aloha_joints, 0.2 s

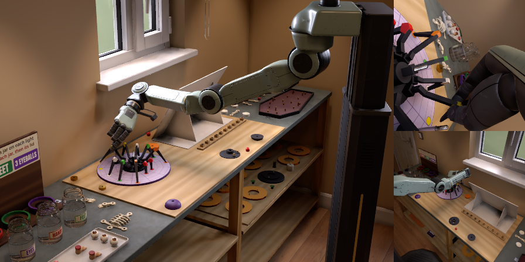R joints 25 55 36 61 -94 -131, 791 -113 105, 53 30 -80, -18 95 24, 0, tips 20 44 148, 22 66 150, 8 55 76, -13 51 67. Torso joints 548. Base. Camera 281 1857 979, 9 -92 -37, -100 -10 1
[0.445, 0.959, 0.626, 1.060, -1.646, -2.285, 0.00, 0.020, 0.044, 0.148, 0.022, 0.066, 0.150, 0.008, 0.055, 0.076, -0.013, 0.051, 0.067, 0.548, 0.000, 0.000, 0.000]

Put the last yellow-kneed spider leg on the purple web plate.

[0.433, 0.951, 0.657, 1.022, -1.652, -2.253, 0.00, 0.022, 0.053, 0.145, 0.024, 0.055, 0.147, 0.008, 0.055, 0.076, -0.013, 0.051, 0.068, 0.548, 0.000, 0.000, 0.000]
